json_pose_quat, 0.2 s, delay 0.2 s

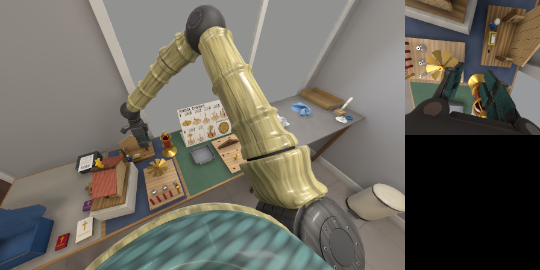R 767 -10 208, 1 1 -100, 95 -30 1, 44. Base. Camera 120 -41 825, 60 -35 -72, -50 -86 0
{"arm": {"position": [0.767, -0.010, 0.208], "rotation": [0.001, -0.806, -0.592, -0.006], "gripper": 0.044}, "base": [0.000, 0.000, 0.000]}

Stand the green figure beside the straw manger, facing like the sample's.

{"arm": {"position": [0.690, -0.101, 0.228], "rotation": [0.000, -0.876, -0.482, -0.002]}}
